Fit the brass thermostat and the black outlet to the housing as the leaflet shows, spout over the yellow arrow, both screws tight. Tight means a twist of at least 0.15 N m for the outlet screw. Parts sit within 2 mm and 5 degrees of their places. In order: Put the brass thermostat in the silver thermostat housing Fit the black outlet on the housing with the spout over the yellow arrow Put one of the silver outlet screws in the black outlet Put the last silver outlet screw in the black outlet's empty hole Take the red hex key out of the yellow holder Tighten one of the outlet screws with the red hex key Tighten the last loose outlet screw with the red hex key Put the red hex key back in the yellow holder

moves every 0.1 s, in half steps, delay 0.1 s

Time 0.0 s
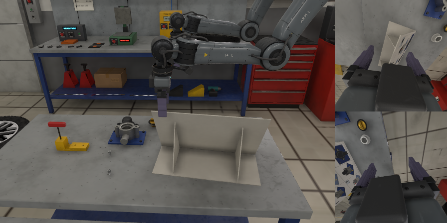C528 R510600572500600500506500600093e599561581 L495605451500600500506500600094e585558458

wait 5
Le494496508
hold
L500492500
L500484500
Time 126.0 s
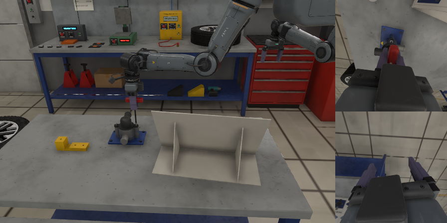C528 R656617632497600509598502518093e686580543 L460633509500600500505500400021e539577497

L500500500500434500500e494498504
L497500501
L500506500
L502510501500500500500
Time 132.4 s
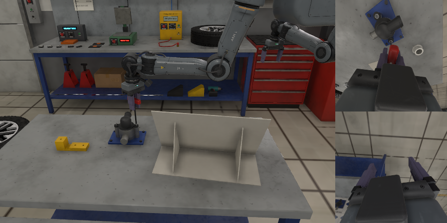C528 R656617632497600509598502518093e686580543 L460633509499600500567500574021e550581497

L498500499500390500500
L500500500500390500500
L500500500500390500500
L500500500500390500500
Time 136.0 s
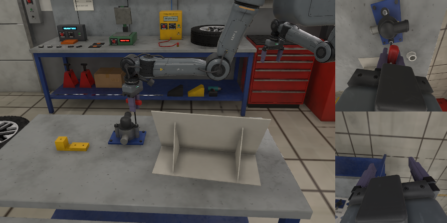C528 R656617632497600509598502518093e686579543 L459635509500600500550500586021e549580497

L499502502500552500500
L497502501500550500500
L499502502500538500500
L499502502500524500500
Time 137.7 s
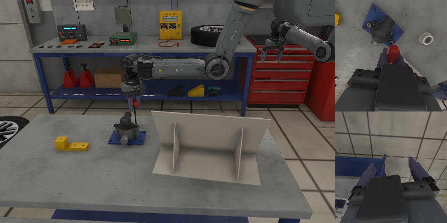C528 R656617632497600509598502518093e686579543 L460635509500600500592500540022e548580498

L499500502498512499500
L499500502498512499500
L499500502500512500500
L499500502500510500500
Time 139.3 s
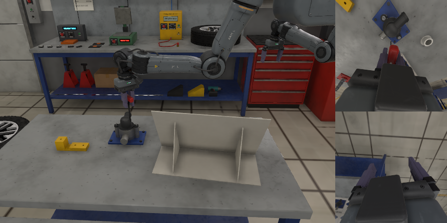C528 R656617632497600509598502518093e686579543 L454626502500600500582500557022e541578497

L405516458499430502500
L401524465501432507500
L400526471502436519500
L402524477506448541500
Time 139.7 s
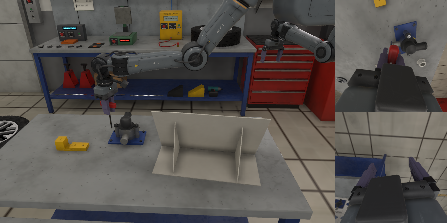C528 R656617632497600509598502518093e686579543 L434629492500600500545499589022e522566492

L405524483510462564500
L407524493511478575500
L404518498509490579500
L419510508505498565500
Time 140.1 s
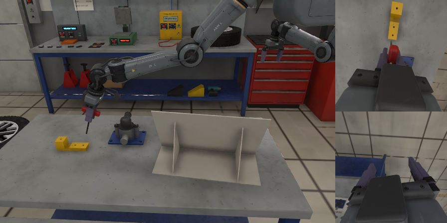C528 R656617632497600509598502518093e686579543 L410635488460591503509501600021e521565493

L445504519503500547500
L470502519501500525500
L489502508500500509500
hold
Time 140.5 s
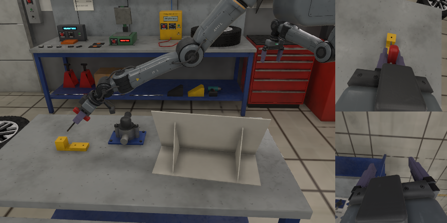C528 R656617632497600509598502518093e686579543 L398637490430572504507501600021e520564494

hold
L501500503
hold
R500504500 L500498500
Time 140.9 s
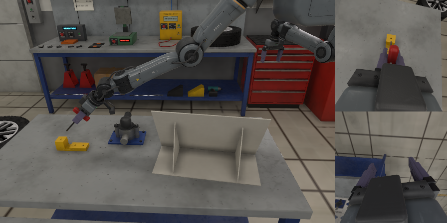C528 R656617632497600509598502518093e686579543 L397637490430571504508501600021e520564494

R500508500e500508500 L500498500e506512501
R500510500e500512500 Le508520502
R500512500e500514500 Le508522502
R500514500e500516500 Le508522502
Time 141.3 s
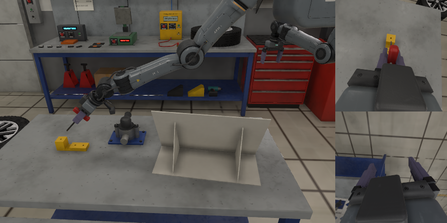C528 R656619632497600509598502518093e686581543 L397637490430571504508501600021e521567494

R500518500e500518500 Le510526503
R500520500e500520500 Le510528503
R500524500e500524500 Le510530503
R500526500e500526500 Le509534505
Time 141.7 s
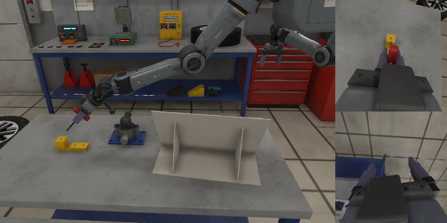C528 R656623632497600509598502518093e686585543 L397637491430571504508501600021e523572494

R500530500e500530500 Le509536505
R500530500e500532500 Le510538503
R500532500e500532500 L500498500e508538502
R500534500e500534500 Le507540504
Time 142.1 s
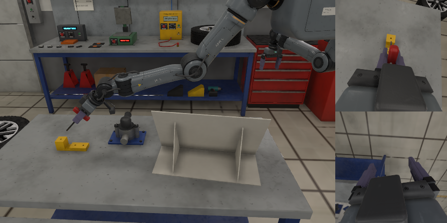C528 R656630632497600509598502518093e686591543 L397637491430571504508501600021e524580495

R500538500e500538500 Le505542503
R500540500e500540500 Le505544503
R500540500e500540500 Le503544504
R500540500e500542500 Le503542504
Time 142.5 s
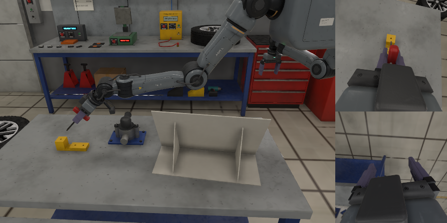C528 R656638632497600509598502518093e686600543 L397636490430571504508502600021e526589496

R500542500e500540500 Le501542503
R498544499e500540500 Le501540503
R498546499e501540498 Le499540502
R500546500e501540498 Le499540502
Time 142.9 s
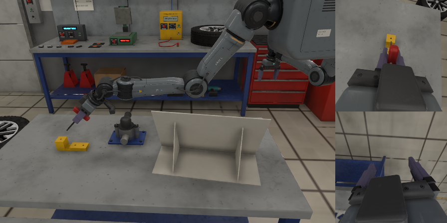C528 R656647632497600509598502518093e686609543 L397636490430571504508501600021e526598496

R502544501e501540498 Le497538501
R500542500e500540500 Le497538501
R500542500e500540500 Le496538500
R500542500e500540500 Le496538500
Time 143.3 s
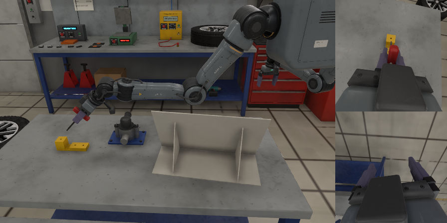C528 R656658632497600509598502518093e686618543 L397636490430571504508501600021e526607497

R500540500e500540500 Le495536502
R500540500e500540500 Le495536502
R500540500e500540500 Le493536501
R500540500e500540500 Le493536501
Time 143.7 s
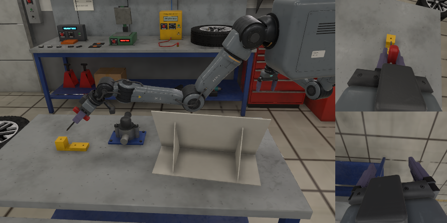C528 R656667632497600509598502518093e687627543 L397636490430571504508501600021e524615497

R498540499e500540500 Le493534501
R498538499e500540500 Le491534500
R500538500e500540500 Le491534500
R502538501e499540502 Le491534500
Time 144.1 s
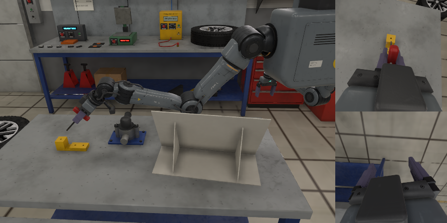C528 R656676632497600509598502518093e687636543 L397636490430571504508502600021e522623497

R500536500e499540502 L500500500e489532499
R500534500e499540502 Le489532499
R500532500e499538502 Le489530499
R500530500e499534502 Le491526500
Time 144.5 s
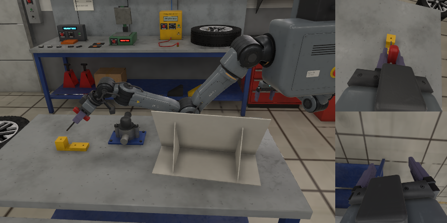C528 R656684632497600509598502518093e686645543 L397637490430571504508501600021e520630497

R500528500e500528500 Le493520501
R500524500e500524500 L500502500e493518501
R500522500e500522500 Le494516499
R500520500e500518500 Le494514499
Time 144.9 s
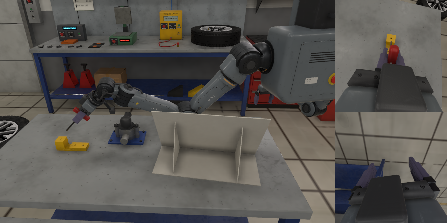C528 R656689632497600509598502518093e686652543 L397637490430571504508501600021e518635497

R498518499e500516500 Le496512500
R498514499e500514500
R500512500e500510500
R502508501e500506500
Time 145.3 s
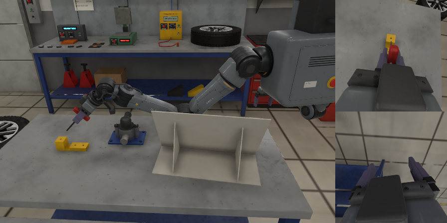C528 R656693632497600509598502518093e686655543 L397637490430571504508501600021e517637497

Re500504500
R500502500
hold
hold
L497512501
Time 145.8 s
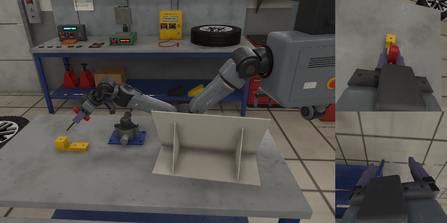C528 R656694632497600509598502518093e686656543 L397637490430571504508501600021e516638497

L496524500
L494532499
L494534499
L493536501
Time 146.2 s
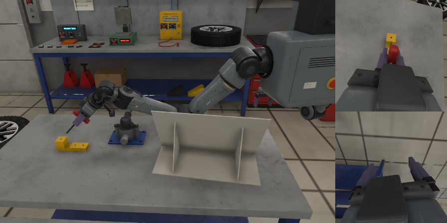C528 R656694632497600509598502518093e686656543 L396641490430571504508501600021e517639497

L493536501
L493536501
L491528500
L482510500
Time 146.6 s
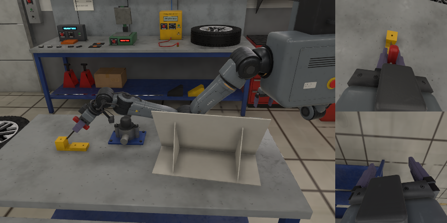C528 R656694632497600509598502518093e686656543 L395648490430571504508501600021e518640497

L474490502
L470480502
L465478502
L463478502
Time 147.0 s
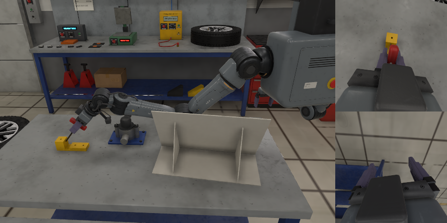C528 R656694632497600509598502518093e686656543 L391649491431572504508502600022e515636496

L463480502
L462482503
L462486503
R497500501 L462488503
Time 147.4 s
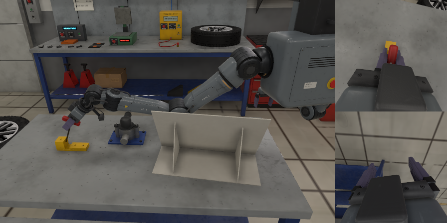C528 R656694632497600509598502518093e686656543 L384645491431572504508501600022e508629495

L463490502
L463492502
L465494502
L472494502
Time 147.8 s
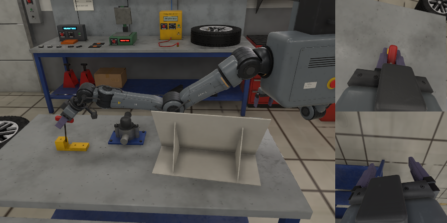C528 R656694632497600509598502518093e686656543 L377643492431572504508501600022e502621494

L479494503
L490486502
L498474499
L498466499
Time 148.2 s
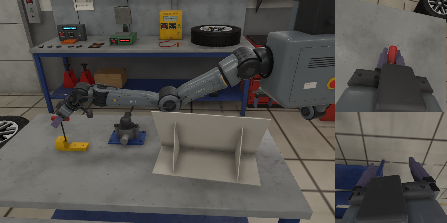C528 R656694632497600509598502518093e686656543 L372642492431572504508501600022e499615494

L493466501
L483478503
L474490502
L477500502
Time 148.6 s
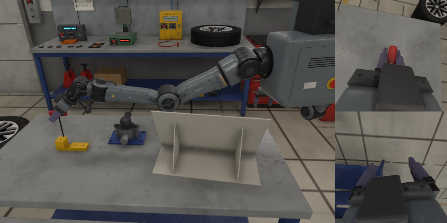C528 R656694632497600509598502518093e686656543 L370636492430571504508502600021e498612494

L487508500
L496510500
hold
hold
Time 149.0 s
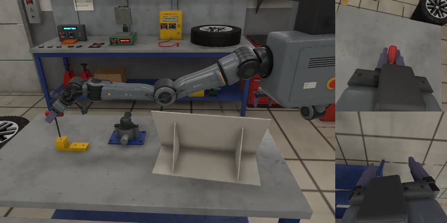C528 R656694632497600509598502518093e686656543 L367637492430571504508501600021e495606493

hold
L500506500502498501500
L498512499504496500500
L498510499
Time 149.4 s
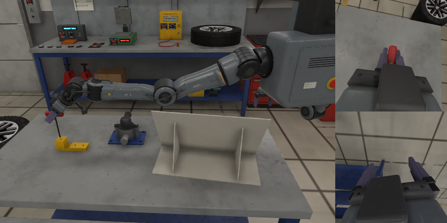C528 R656694632497600509598502518093e686656543 L367637492430571504507501600021e495606493

hold
hold
hold
hold
L502502501
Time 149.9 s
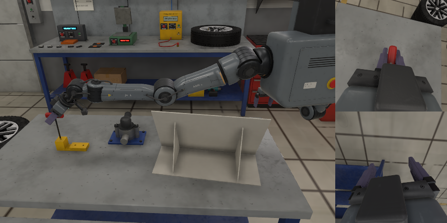C528 R656694632497600509598502518093e686656543 L366638492430571505506500600021e495606493

hold
L500506500
L500510500
L500510500
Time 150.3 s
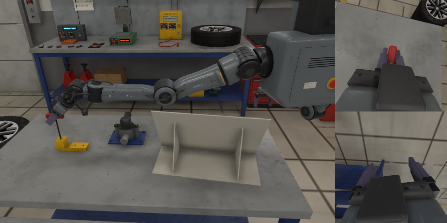C528 R656694632497600509598502518093e686656543 L367639492430571505506500600021e495606493

L500510500
L500512500
L500512500
L500512500
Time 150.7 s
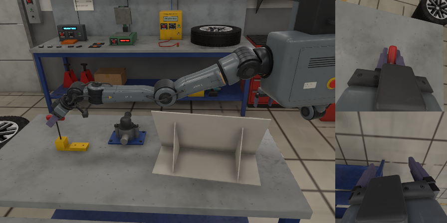C528 R656694632497600509598502518093e686656543 L367642492430571505506500600021e496607493

L500510500
L500510500
L500510500
L500512500
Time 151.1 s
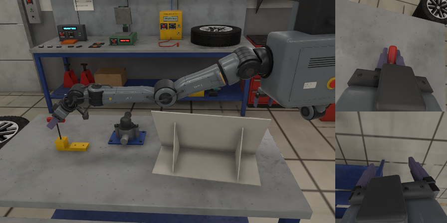C528 R656694632497600509598502518093e686656543 L367645492430571505506499600021e496607493

L500512500
L500512500
L500510500
L500510500
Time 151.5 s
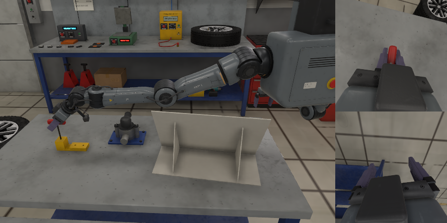C528 R656694632497600509598502518093e686656543 L367647492430571505506499600021e496607493

L500510500
L500510500
L500510500
hold
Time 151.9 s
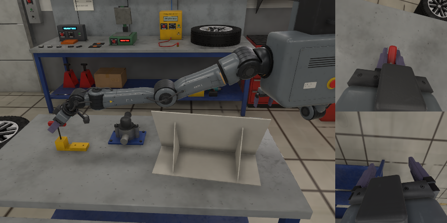C528 R656694632497600509598502518093e686656543 L367650492430571505506499600021e496607493

hold
L500500500
hold
L500500500500500500522
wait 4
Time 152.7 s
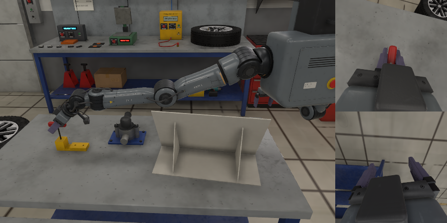C528 R656694632497600509598502518093e686656543 L367650492430571505506500600022e496607493

hold
L500498500
L504486500
L512470499
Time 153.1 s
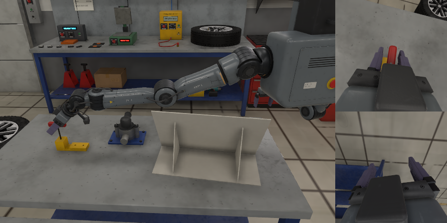C528 R656694632497600509598502518093e686656543 L367650492430571505506500600043e496607493

L519462498
L526456498
L530450498
L532448498
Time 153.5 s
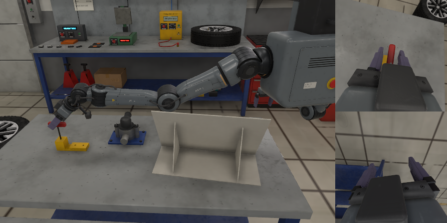C528 R656694632497600509598502518093e686656543 L371642492430571505506499600043e499615494

L530450498
L525456499
L518460500
L512468499
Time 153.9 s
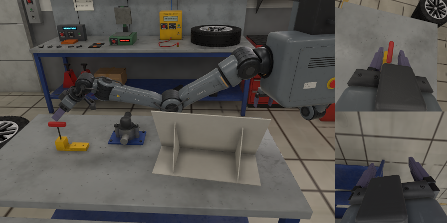C528 R656694632497600509598502518093e686656543 L377631492430571504506500600043e502620495

L505482498
hold
hold
hold
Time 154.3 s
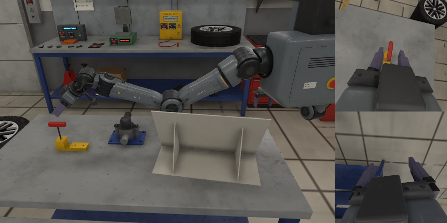C528 R656694632497600509598502518093e686656543 L379626491430571505506500600043e502620495

hold
hold
hold
hold
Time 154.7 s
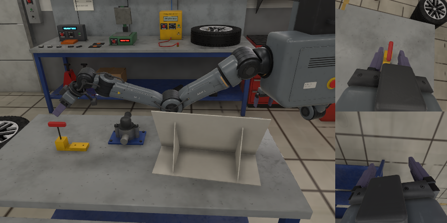C528 R656694632497600509598502518093e686656543 L379626491430571505506499600043e502620495

hold
hold
hold
hold
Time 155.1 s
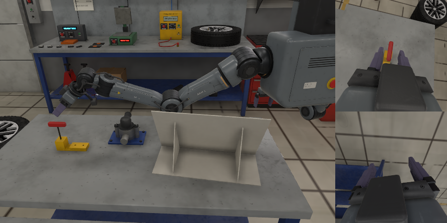C528 R656694632497600509598502518093e686656543 L379626491430571505506499600043e502620495

done
